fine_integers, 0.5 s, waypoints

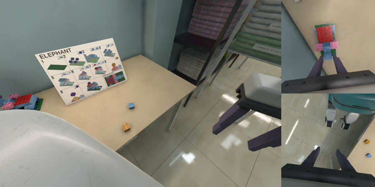R 349 -120 234, 0 0 -100, 0 100 0, 70. L 58 841 106, -14 11 -98, -60 -80 -1, 41. Base. Head 30 47. Camera 139 40 504, 60 34 -73, 50 -87 0
34947,-11975,23356,7,31412,41,7013,5841,84105,10647,-29112,9643,2632,4144,0,0,0,5243,8127

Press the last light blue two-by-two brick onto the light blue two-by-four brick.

34945,-11980,23329,8,31414,40,7013,7727,80979,13052,-29111,9639,2632,4144,2,7,-1,5238,8127
